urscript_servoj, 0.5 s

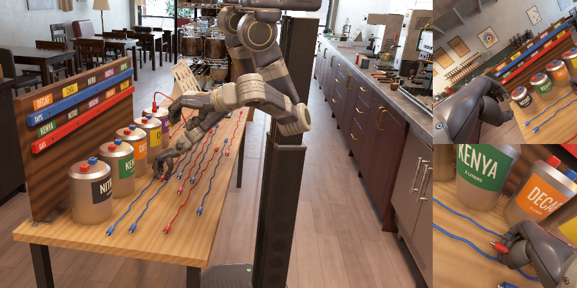R joints -11 -16 -10 71 -53 -28 85, 351 -138 16, 11 12 -99, 93 -37 6, 16, tips 14 30 124, 21 61 126, 4 62 125, -13 62 121, -28 63 109. L joints -4 -27 65 129 90 -91 -59, 281 270 395, 38 -30 -87, -78 41 -48, 26, tips 15 -26 125, 21 -67 125, 4 -68 125, -12 -68 121, -28 -70 109. Torso joints 826. Base. Camera 327 1263 734, -13 -92 -37, -99 12 4
servoj([-0.1836, -0.2824, -0.1763, 1.2453, -0.9230, -0.4929, 1.4903]) # right
rq_move(212) # right
set_thumb([0.014, 0.030, 0.124]) # right
set_index([0.021, 0.061, 0.126]) # right
set_middle([0.004, 0.062, 0.125]) # right
set_ring([-0.013, 0.062, 0.121]) # right
set_little([-0.028, 0.063, 0.109]) # right
servoj([-0.0755, -0.4726, 1.1370, 2.2438, 1.5744, -1.5797, -1.0217]) # left
rq_move(185) # left
set_thumb([0.015, -0.026, 0.125]) # left
set_index([0.021, -0.067, 0.125]) # left
set_middle([0.004, -0.068, 0.125]) # left
set_ring([-0.012, -0.068, 0.121]) # left
set_little([-0.028, -0.070, 0.109]) # left
set_torso([0.826])
set_base([0.000, 0.000, 0.0000])

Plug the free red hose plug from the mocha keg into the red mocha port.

servoj([-0.1775, -0.2756, -0.1784, 1.2157, -0.9611, -0.4794, 1.5276]) # right
rq_move(255) # right
set_thumb([0.016, 0.047, 0.119]) # right
set_index([0.021, 0.049, 0.122]) # right
set_middle([0.004, 0.056, 0.123]) # right
set_ring([-0.013, 0.053, 0.122]) # right
set_little([-0.027, 0.055, 0.109]) # right
servoj([-0.0822, -0.4676, 1.1421, 2.2463, 1.5709, -1.5814, -1.0142]) # left
rq_move(184) # left
set_thumb([0.015, -0.025, 0.125]) # left
set_index([0.021, -0.068, 0.125]) # left
set_ring([-0.013, -0.069, 0.121]) # left
set_little([-0.027, -0.070, 0.109]) # left
set_torso([0.825])
set_base([0.000, 0.000, 0.0001])
